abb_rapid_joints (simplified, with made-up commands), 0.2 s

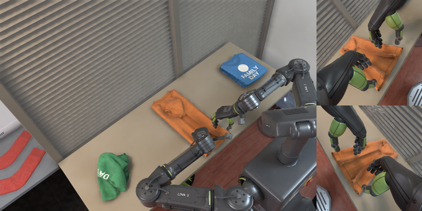R joints 91 48 -88 137 61 -68 67, 366 -67 61, -5 10 -99, 87 50 0, 45, tips 15 17 124, 21 77 125, 4 77 125, -13 77 122, -28 79 109. L joints 88 45 -87 139 57 -72 72, 359 51 59, -3 -10 -99, -88 48 -2, 45, tips 15 -17 124, 21 -77 125, 4 -77 125, -13 -77 122, -28 -79 109. Torso joints 386. Base. Camera -124 561 1290, 52 -31 -79, -63 -77 -12
T_ROB_R: MoveAbsJ [90.6,48.3,-88.4,137.1,61.2,-68.2,66.8], v10, fine, tool0;
T_ROB_R: g_MoveTo 45.0;
T_ROB_R: Set_thumb [14.9,17.1,124.2];
T_ROB_R: Set_index [21.3,76.9,125.4];
T_ROB_R: Set_middle [3.9,77.1,125.4];
T_ROB_R: Set_ring [-12.8,77.4,121.6];
T_ROB_R: Set_little [-27.6,79.3,109.4];
T_ROB_L: MoveAbsJ [88.3,44.8,-86.8,138.7,56.9,-72.0,71.8], v10, fine, tool0;
T_ROB_L: g_MoveTo 44.7;
T_ROB_L: Set_thumb [14.7,-17.1,124.2];
T_ROB_L: Set_index [21.3,-76.8,125.2];
T_ROB_L: Set_middle [3.8,-76.8,125.3];
T_ROB_L: Set_ring [-12.9,-77.1,122.0];
T_ROB_L: Set_little [-27.9,-79.3,109.5];
Set_torso [386.5];
Set_base [0.0,0.0,0.0];

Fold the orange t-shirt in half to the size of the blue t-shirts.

T_ROB_R: MoveAbsJ [89.6,46.9,-89.9,139.4,56.9,-71.7,74.2], v100, fine, tool0;
T_ROB_R: g_MoveTo 45.9;
T_ROB_R: Set_thumb [15.0,17.2,124.2];
T_ROB_R: Set_index [21.3,77.1,125.4];
T_ROB_R: Set_middle [3.9,77.6,125.4];
T_ROB_R: Set_ring [-12.7,77.6,121.6];
T_ROB_R: Set_little [-27.6,79.4,109.4];
T_ROB_L: MoveAbsJ [87.2,43.7,-87.6,138.4,55.0,-74.2,75.5], v80, fine, tool0;
T_ROB_L: g_MoveTo 45.5;
T_ROB_L: Set_thumb [14.8,-17.4,124.2];
T_ROB_L: Set_index [21.3,-76.9,125.2];
T_ROB_L: Set_middle [3.8,-76.4,125.2];
T_ROB_L: Set_ring [-12.8,-76.8,122.0];
T_ROB_L: Set_little [-27.8,-79.8,109.5];
Set_torso [383.2];
